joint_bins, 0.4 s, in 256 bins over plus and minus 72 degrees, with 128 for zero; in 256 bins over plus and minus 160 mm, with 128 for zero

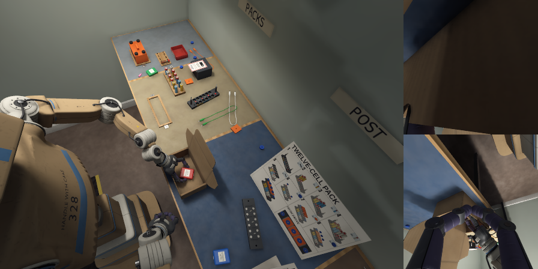R joints 73 48 -83 132 -65 -24 18, 338 -157 991, 27 40 -87, -83 56 0, 0, tips 0 -6 146, 0 8 146. L joints 56 14 -86 79 -31 -39 -3, 485 17 871, 50 -35 -79, 57 82 0, 51, tips 0 35 146, 0 -33 146. Torso joints 602. Base. Camera 382 -319 1869, 24 44 -86, 90 -43 3

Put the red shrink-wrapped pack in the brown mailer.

128 128 128 128 128 128 128 0 128 128 128 128 128 128 128 128 128 128 128 128 128 74 128 128 128 128 128 128 128 128 128 128
